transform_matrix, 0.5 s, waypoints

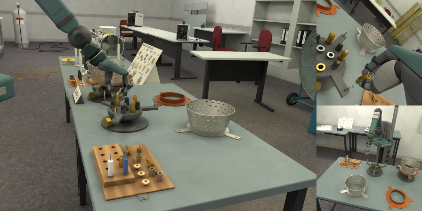R 449 382 160, 4 3 -100, 73 68 6, 9, tips 16 33 124, 23 58 125, 6 57 125. Base. Camera 1054 -402 459, -46 83 -32, 86 50 5
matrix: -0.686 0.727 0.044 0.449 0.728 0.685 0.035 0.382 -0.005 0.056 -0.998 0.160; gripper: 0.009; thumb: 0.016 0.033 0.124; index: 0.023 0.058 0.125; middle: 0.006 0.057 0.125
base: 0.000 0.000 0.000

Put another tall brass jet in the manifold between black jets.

matrix: -0.824 0.566 0.039 0.371 0.567 0.822 0.047 0.481 -0.005 0.061 -0.998 0.143; gripper: 0.000; thumb: 0.017 0.051 0.118; index: 0.022 0.049 0.122; middle: 0.006 0.048 0.122
